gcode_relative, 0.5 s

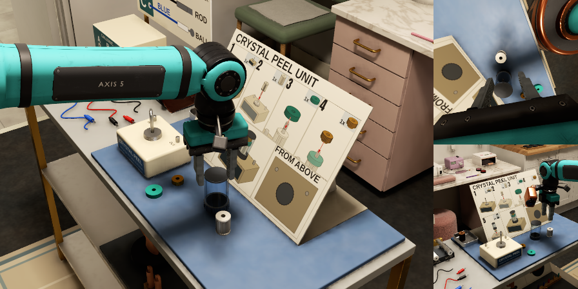R 523 -229 135, 0 1 -100, -82 58 1, 51. Camera -167 -750 820, 65 49 -58, 60 -80 0

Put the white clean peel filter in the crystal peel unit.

G91 G1 X-5.7 Y-16.0 Z-39.8 A0.1 B-0.2 C-22.7 S50.6
